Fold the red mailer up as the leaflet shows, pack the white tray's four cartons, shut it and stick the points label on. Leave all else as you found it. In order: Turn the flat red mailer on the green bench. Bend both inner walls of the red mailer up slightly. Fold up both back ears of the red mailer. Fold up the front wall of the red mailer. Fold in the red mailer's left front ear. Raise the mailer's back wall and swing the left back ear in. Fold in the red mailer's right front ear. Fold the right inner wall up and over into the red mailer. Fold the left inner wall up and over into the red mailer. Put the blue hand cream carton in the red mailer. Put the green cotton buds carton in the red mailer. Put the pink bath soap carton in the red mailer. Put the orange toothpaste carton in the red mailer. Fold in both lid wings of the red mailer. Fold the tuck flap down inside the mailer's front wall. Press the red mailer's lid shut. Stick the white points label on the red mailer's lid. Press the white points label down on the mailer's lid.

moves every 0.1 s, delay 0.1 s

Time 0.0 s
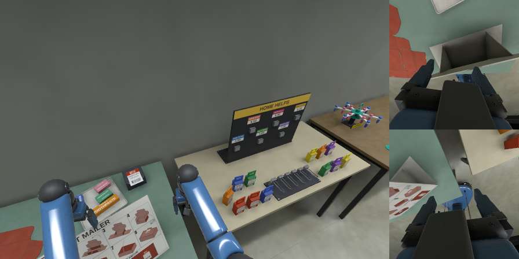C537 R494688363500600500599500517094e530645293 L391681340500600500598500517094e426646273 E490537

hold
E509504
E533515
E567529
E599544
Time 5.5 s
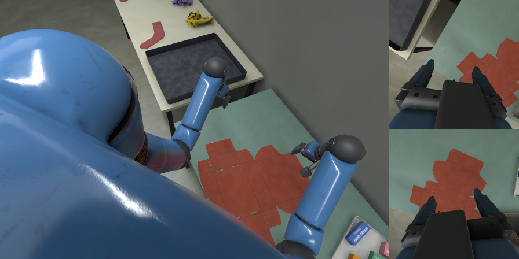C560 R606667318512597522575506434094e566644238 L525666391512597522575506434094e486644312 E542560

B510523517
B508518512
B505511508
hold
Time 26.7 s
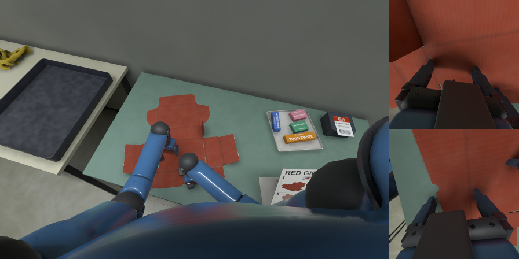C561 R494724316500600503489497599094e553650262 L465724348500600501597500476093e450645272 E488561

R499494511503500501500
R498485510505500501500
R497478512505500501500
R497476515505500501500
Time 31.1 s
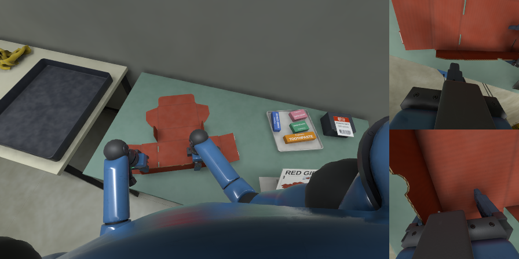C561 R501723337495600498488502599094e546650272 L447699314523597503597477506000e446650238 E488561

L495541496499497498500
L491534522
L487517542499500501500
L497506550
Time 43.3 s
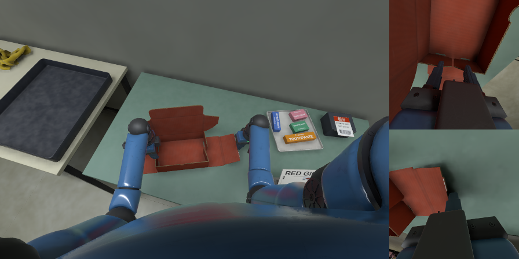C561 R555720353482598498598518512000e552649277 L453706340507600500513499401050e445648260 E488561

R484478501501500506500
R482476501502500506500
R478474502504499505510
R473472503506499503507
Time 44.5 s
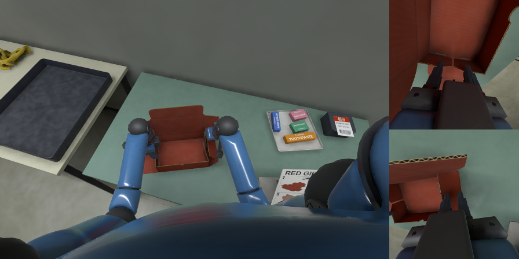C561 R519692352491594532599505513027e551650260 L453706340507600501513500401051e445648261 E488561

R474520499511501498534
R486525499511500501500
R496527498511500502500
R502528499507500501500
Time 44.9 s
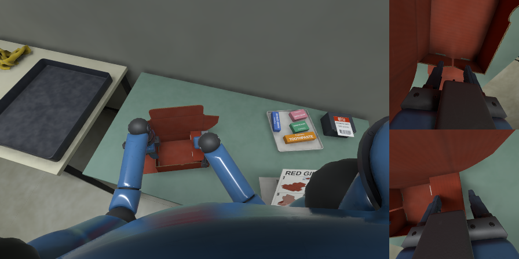C561 R510700351495587548599500511068e554650257 L453706340507600501513500401051e445648260 E488561

R504528500502499500482
R504526501
R504524501499500500466 L499513500
R503519502 L499508500
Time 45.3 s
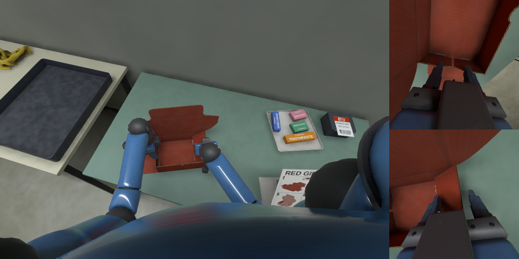C561 R511710351493585553599500512061e556650253 L453706340507600500513499401051e445648261 E488561

R503514502499500499462 L499501500500499500460
R504510502 L497492500500498500460
R506509501500500500490 L493487500500494500460
R506509500500500499490 L482490499498483499500
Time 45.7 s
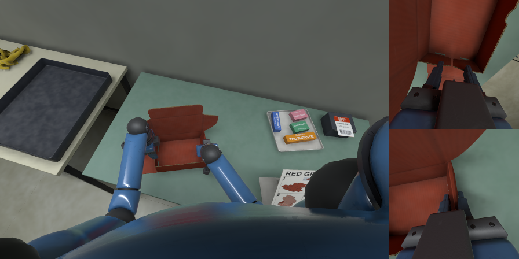C561 R512714350493585552599501512020e557650252 L453703339508600500516499401046e446648259 E488561

R505509500499500499491 L472498499497473498461
R503510500499500499491 L467502500496468498500
R502510501500501499480 L467504499496467498500
R502511499 L467504498496467498500
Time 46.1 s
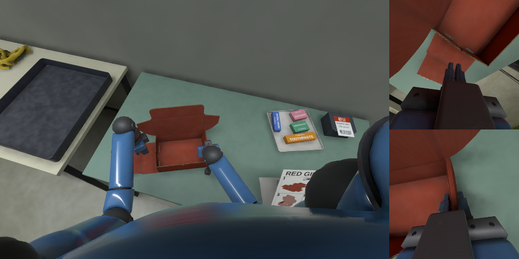C561 R514717350493585553599501512020e557650252 L441702338511599499554494416000e443648259 E488561

R502512498499500499500 L467503498496468498500
R502516496 L466503498496468498500
R502519495498500499497 L466504499495467498500
R503521494 L466504499495467498500
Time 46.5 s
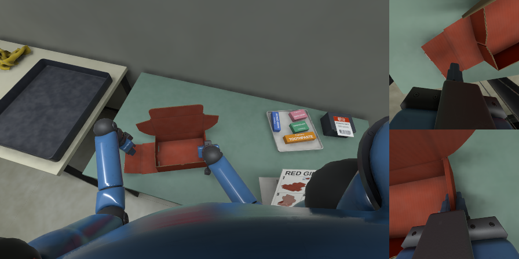C561 R513718352493584554599501512013e556650253 L426704337515599500587487453000e439648261 E488561

R503523493 L466505500496468499500
R503525493 L468511500496468499500
R503525493 L472518499496471498500
R500500503501500500500 L505497502501506500500
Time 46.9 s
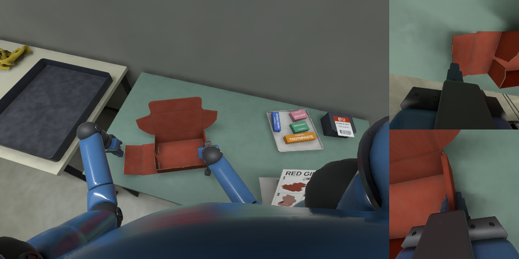C561 R514719350493586551599500512014e556650253 L412707336517598501598483501000e435647263 E488561

hold
R500500504503501501508
L501500500
hold
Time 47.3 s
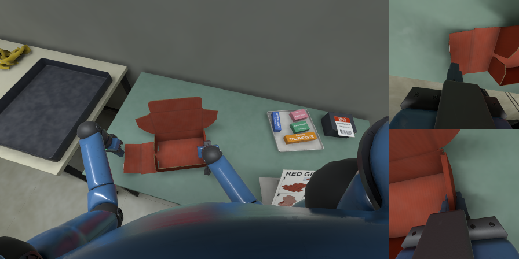C561 R513718350494586551599500512014e556650252 L414705336517599501598483490000e435647262 E488561

R501502500501499500490
R501501500 L499503500500498500500
R501500501501500500500 L497506499499496500500
L492511498499492500500
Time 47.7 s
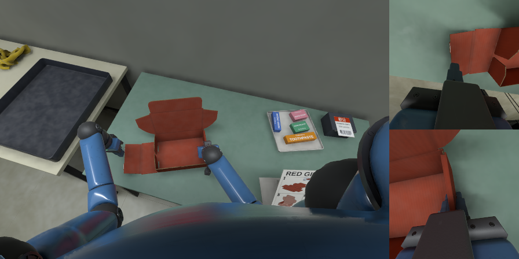C561 R514718350494586551599500512014e556650252 L414706336517599501598483492000e436647262 E488561

R501498501502500500500 L488517497499488500500
R501498500503500500500 L488518497499487500500
R500499500 L491513498499490500500
L495507499499495500500
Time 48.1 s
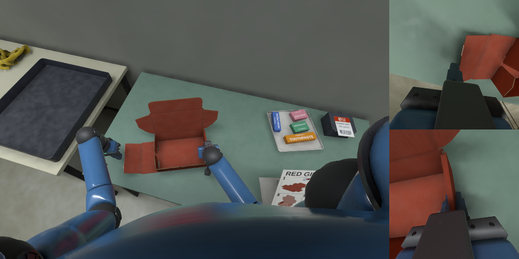C561 R514718350493584553599500512013e557650252 L409713335517599502598483509000e434647262 E488561

hold
hold
L500500500
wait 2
L499499498
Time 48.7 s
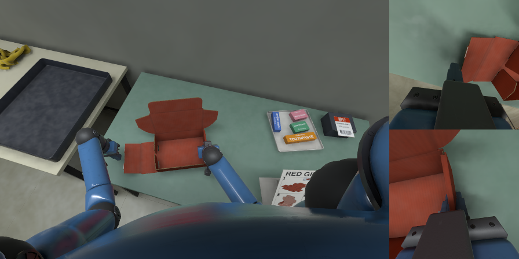C561 R514718350493584553599500512013e557650252 L408714335517599502598483511000e434647263 E488561

R501499499500500500500 L499498497
hold
L500499499
hold
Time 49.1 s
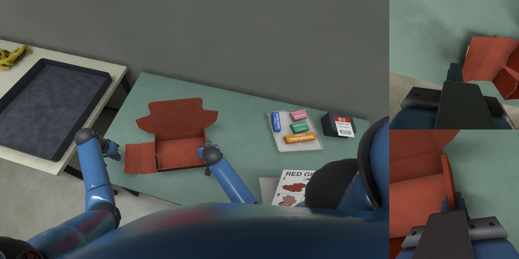C561 R514718350494584553599500512013e557650251 L408714334517599502598483511000e434647262 E488561

hold
R499501500500500500508
R500502499 L500502500
L502509501500499500500
R501502499 L504516501
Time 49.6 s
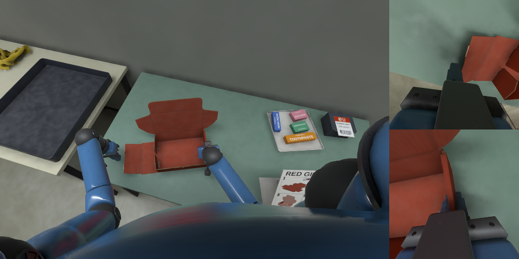C561 R514718350494585553599500512013e557650252 L408714334517599502598483512000e434647262 E488561

R501504499501499500500 L503519501501499499500
R501506498 L502518501
R501507498 L504510500500500500500
R502509497 L507500501
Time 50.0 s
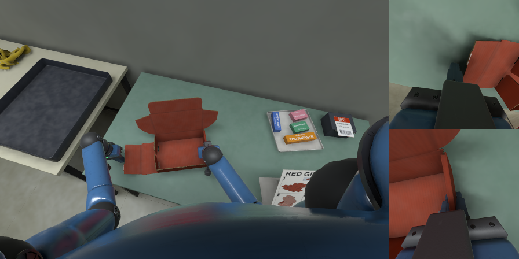C561 R514718350493585552599500513014e557650252 L410722335518598503598482513000e434647263 E488561

R503511497 L510491501500500499500
R503512496 L513484502501500497500
R504513495 L514479503502500496500
R503514495 L515477503503500495500
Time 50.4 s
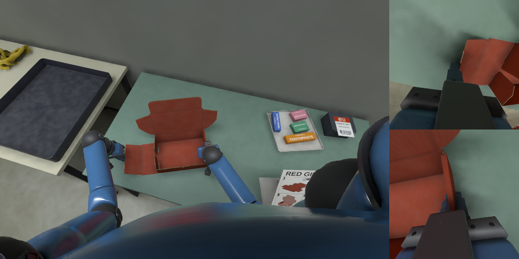C561 R514719350493586551599500513014e556650253 L414717335520598503597479512000e435647262 E488561

L517475503504500495500
L520473505505500496510
L525471507507500498507
L529471508508500501522
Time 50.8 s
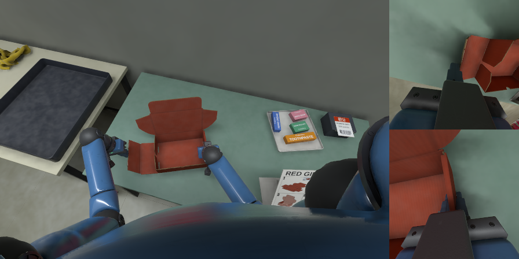C561 R514719350493586551599500513014e556650253 L422706337526596510596473511000e437648258 E488561

L532473508509500504500
L534476510510499507529
L535481510510498510500
L536486510509497512532
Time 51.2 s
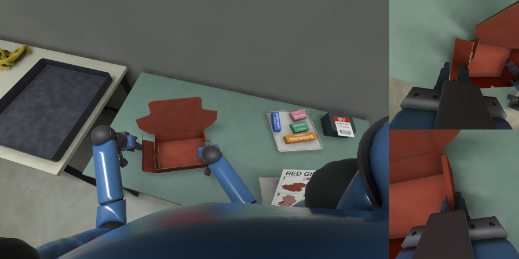C561 R514719350493586551599500512014e556650253 L436694340517595524598480508031e442650250 E488561

L536494509508496513500
L536500509509496513516
L532509507510497510500
L525518504510499505500
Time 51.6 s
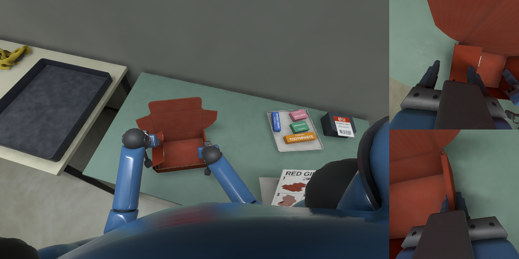C561 R514719350493586551599500513014e556650253 L452692344497593537599498512068e445650244 E488561

L513524500511500502500
R504513495 L504526498511500501500
L499526498507500500500
L497526499503500500482
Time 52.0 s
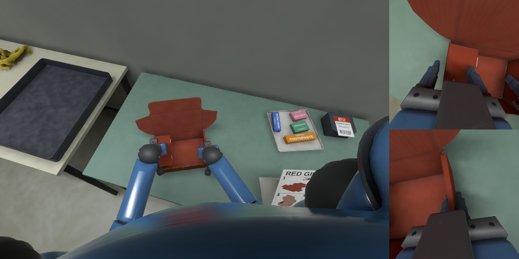C561 R514719350493586551599500513014e556650253 L457702344493585552599500513068e444650237 E488561

R504513496 L497525500
L497523500499500500466
L497517500
L496513499500500500490
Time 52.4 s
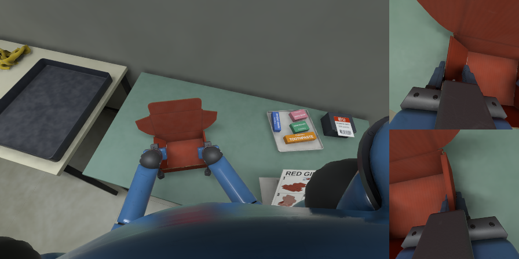C561 R513719350493586551599500513014e556650253 L456712344493585553599500513038e444650235 E488561

L497511499500501500490
L495510499499500501466
L494508500
L495507500
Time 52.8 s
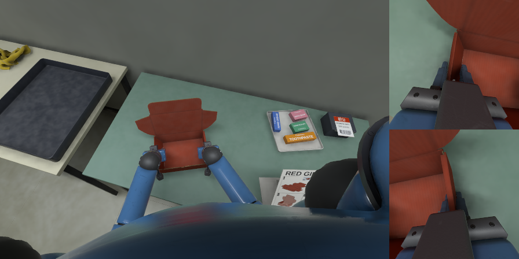C561 R513719350493586551599500513014e556650253 L454715344494584553599499513028e444650235 E488561

L498507500
L501510500
L501514499
L501517498
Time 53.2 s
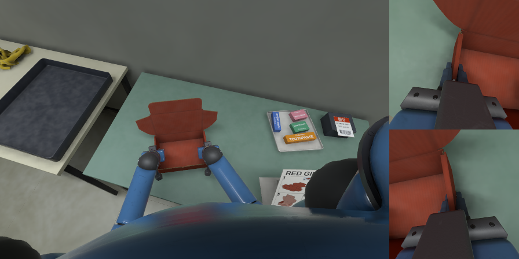C561 R514720350493586551599500513014e556650254 L453716344494584554599499513014e444650236 E488561

L501520497
L501523496498500500507
L501524495
L502524495
